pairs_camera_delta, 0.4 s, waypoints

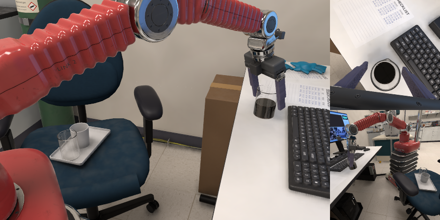R 348 -38 1009, 30 76 58, 46 42 -78, 104. Camera 1247, 1 -88 -47

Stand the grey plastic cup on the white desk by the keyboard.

position x=-27 y=-51 z=-39
